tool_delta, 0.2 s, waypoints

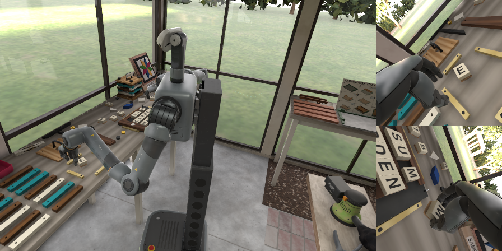R -232 803 1778, -1 94 35, -100 0 -4, 35, tips 18 21 123, 26 72 124, 6 72 124, -14 43 57. L -532 809 949, 0 100 0, 76 0 -65, 45, tips 17 -16 124, 26 -77 125, 6 -78 125, -13 -40 67. Base. Camera 1744, 4 51 86, 100 -8 0

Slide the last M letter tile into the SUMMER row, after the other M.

R516514496488501466486t502519496i499490498m500491497r500500500 L500500500500500500501t500501500i500500500m500501500r500500500 B500500500
